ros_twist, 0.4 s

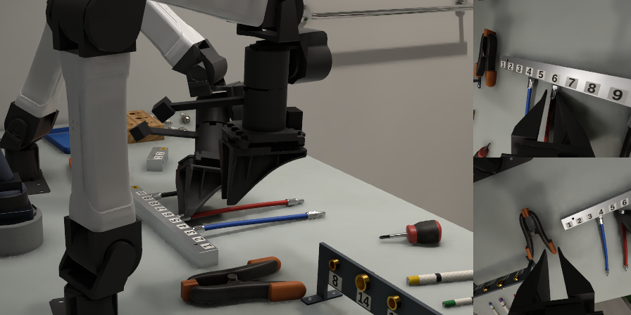R 267 -210 920, -2 0 -100, 8 100 0, 21. L 269 -20 825, -20 -52 -83, -11 86 -50, 19. Camera -97 -1124 1278, 36 88 -30, 93 -37 2

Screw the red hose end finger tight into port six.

right_twist: {linear: {x: 0.000, y: 0.000, z: 0.000}, angular: {x: 0.00, y: 0.00, z: 0.00}}
right_gripper: {position: 0.021}
left_twist: {linear: {x: -0.001, y: -0.010, z: 0.003}, angular: {x: 1.37, y: 0.21, z: 0.00}}
left_gripper: {position: 0.019}
